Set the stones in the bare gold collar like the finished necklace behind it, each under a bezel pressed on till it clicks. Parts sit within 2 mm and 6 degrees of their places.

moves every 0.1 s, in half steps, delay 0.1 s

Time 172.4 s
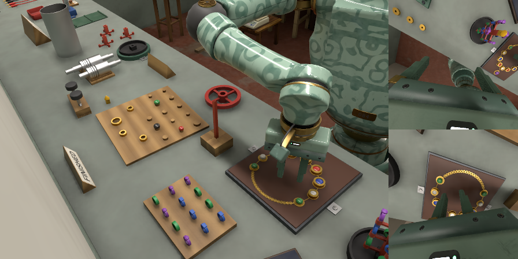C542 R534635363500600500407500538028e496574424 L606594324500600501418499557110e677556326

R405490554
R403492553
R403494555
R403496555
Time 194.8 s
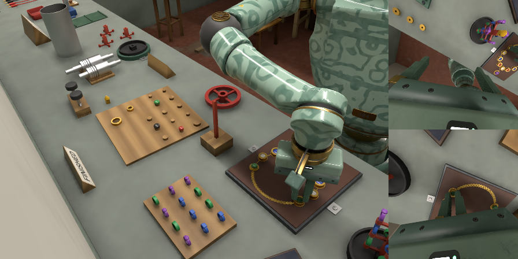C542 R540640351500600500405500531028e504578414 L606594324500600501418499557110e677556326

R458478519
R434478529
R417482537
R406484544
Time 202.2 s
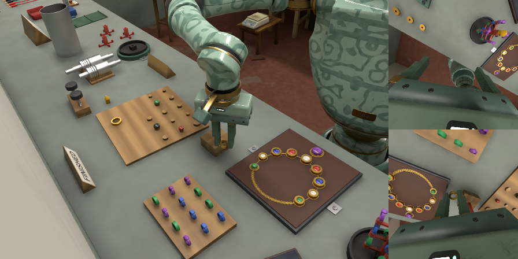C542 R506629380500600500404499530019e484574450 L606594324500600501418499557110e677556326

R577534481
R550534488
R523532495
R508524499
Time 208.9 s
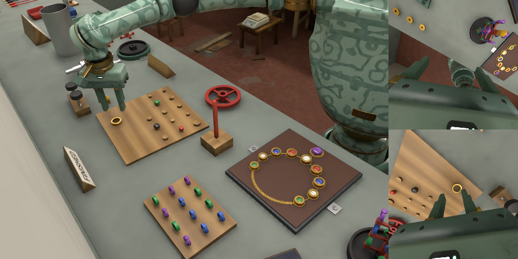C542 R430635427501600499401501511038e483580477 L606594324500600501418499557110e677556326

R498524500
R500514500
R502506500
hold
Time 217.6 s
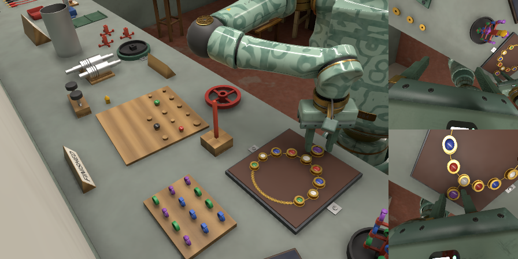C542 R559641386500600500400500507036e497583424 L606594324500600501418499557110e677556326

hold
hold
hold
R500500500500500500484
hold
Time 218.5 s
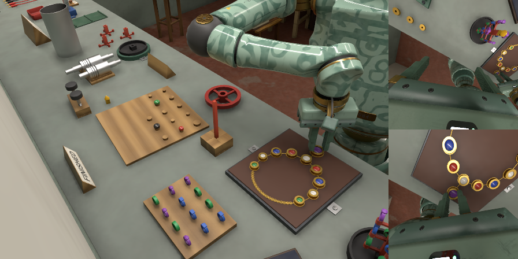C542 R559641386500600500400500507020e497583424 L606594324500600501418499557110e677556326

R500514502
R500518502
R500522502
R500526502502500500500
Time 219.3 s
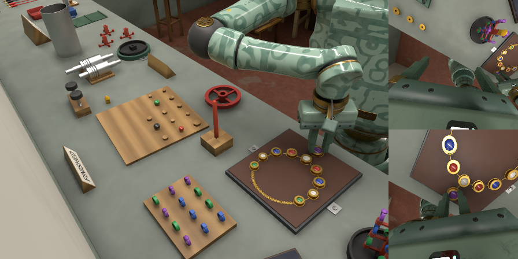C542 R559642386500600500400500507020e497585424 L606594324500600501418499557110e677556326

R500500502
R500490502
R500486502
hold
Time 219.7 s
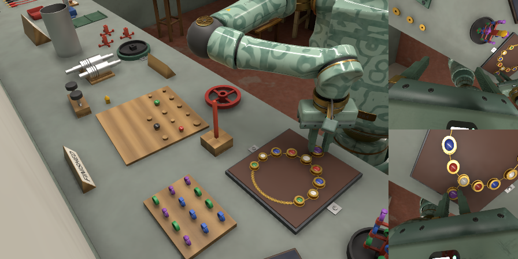C542 R559641386500600500400500507020e497584424 L606594324500600501418499557110e677556326

hold
hold
R500484500500500500523
R500468500
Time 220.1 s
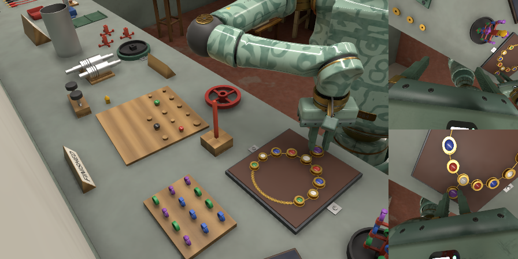C542 R559640386500600500400500507020e497583424 L606594324500600501418499557110e677556326

R498450498
R493438493e498458500
R485428488e498454504
R480428484
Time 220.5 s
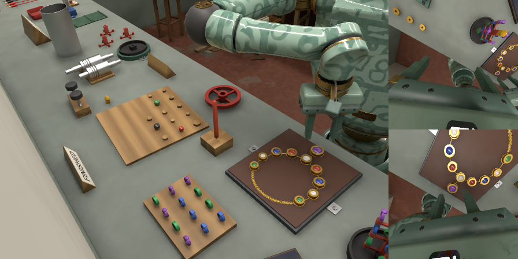C542 R558629385500600500400500507043e497575424 L606594324500600501418499557110e677556326

R472432477
R465438470
R458448465
R456458465
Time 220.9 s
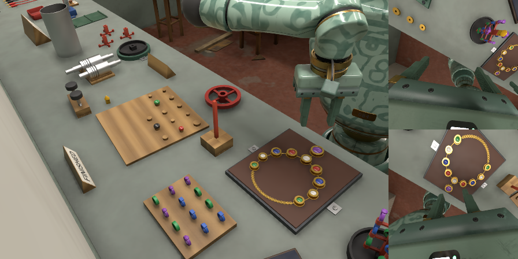C542 R551615379500600500400500507043e496565425 L606594324500600501418499557110e677556326

R465470472
R476480479
R485490488
R493496495
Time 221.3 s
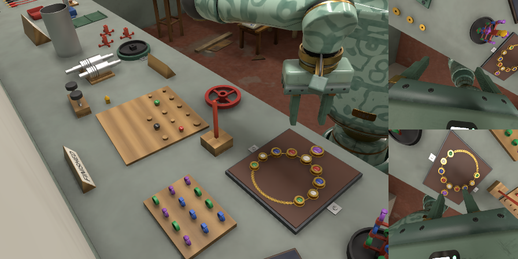C542 R544609373500600500400500507043e496562427 L606594324500600501418499557110e677556326

hold
hold
hold
hold
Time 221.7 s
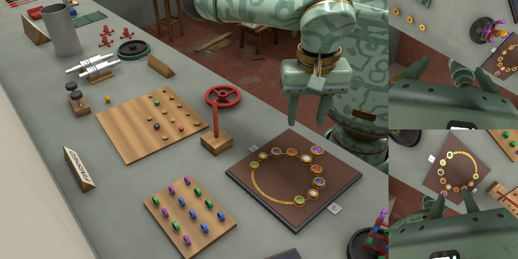C542 R544609373500600500400500507043e496562427 L606594324500600501418499557110e677556326

hold
hold
hold
hold
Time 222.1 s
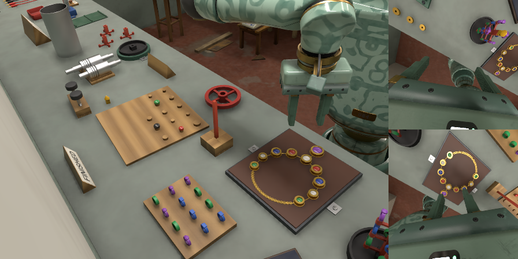C542 R544609373500600500400500507043e496562427 L606594324500600501418499557110e677556326

done
